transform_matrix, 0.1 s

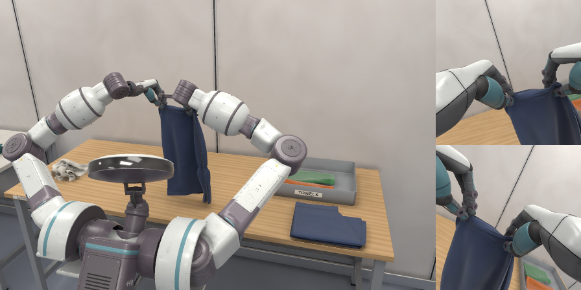R 782 29 1278, 45 16 -88, 89 -1 46, 4, tips 22 48 152, 30 72 154, 5 71 154. L 787 168 1303, 43 -35 -83, -89 1 -46, 0, tips 21 -47 154, 30 -67 156, 6 -68 155. Base. Camera -714 -531 1799, 88 26 -40, 27 -96 -2
right matrix: -0.068 0.890 0.451 0.782 0.987 -0.006 0.162 0.029 0.147 0.456 -0.878 1.278; gripper: 0.004; thumb: 0.022 0.048 0.152; index: 0.030 0.072 0.154; middle: 0.005 0.071 0.154
left matrix: -0.175 -0.886 0.429 0.787 -0.935 0.013 -0.355 0.168 0.308 -0.463 -0.831 1.303; gripper: 0.000; thumb: 0.021 -0.047 0.154; index: 0.030 -0.067 0.156; middle: 0.006 -0.068 0.155
base: 0.000 0.000 0.000

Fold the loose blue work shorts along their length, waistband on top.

right matrix: -0.071 0.882 0.466 0.811 0.986 -0.010 0.169 0.028 0.154 0.471 -0.868 1.279; gripper: 0.000; thumb: 0.023 0.060 0.148; index: 0.030 0.063 0.151; middle: 0.006 0.068 0.152
left matrix: -0.179 -0.879 0.442 0.816 -0.934 0.011 -0.357 0.168 0.308 -0.477 -0.823 1.303; thumb: 0.022 -0.062 0.150; index: 0.029 -0.057 0.153; middle: 0.006 -0.065 0.153
